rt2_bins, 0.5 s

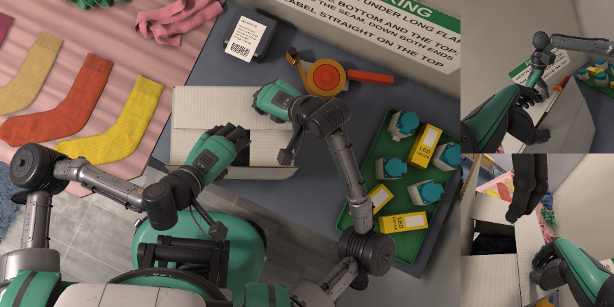R 481 -194 248, 0 0 -100, 55 84 0, 13, tips 14 33 124, 20 61 125, 4 60 125, -12 61 122, -27 64 109. L 366 -123 332, 17 -26 -95, -83 49 -28, 60, tips 16 -9 125, 21 -84 125, 4 -84 125, -13 -85 122, -28 -87 109. Base. Camera 269 -131 1199, 12 2 -99, 8 -100 -1

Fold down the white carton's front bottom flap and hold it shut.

0 128 128 128 128 128 128 215 129 131 127 129 128 128 128 128 128 128 128 128 128 128 128 167 143 104 141 149 129 99 126 127 127 128 128 128 128 128 128 128 128 128 128 128 128 128 128 128
